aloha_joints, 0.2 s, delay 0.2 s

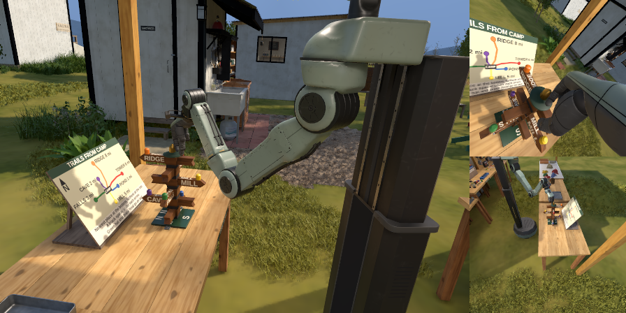R joints 52 39 102 -9 -104 10, 478 -520 352, 1 0 -100, 41 -91 0, 19, tips 19 28 149, 20 81 150, 8 52 89, -14 49 79. Torso joints 660. Base. Camera 340 668 740, -8 -94 -33, -100 7 5
[0.899, 0.674, 1.778, -0.152, -1.815, 0.171, 0.17, 0.019, 0.028, 0.149, 0.020, 0.081, 0.150, 0.008, 0.052, 0.089, -0.014, 0.049, 0.079, 0.660, 0.000, 0.000, 0.000]

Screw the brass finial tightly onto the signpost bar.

[0.865, 0.720, 1.674, -0.165, -1.769, 0.198, 0.17, 0.019, 0.028, 0.149, 0.019, 0.081, 0.150, 0.008, 0.053, 0.089, -0.014, 0.049, 0.079, 0.660, 0.000, 0.000, 0.002]
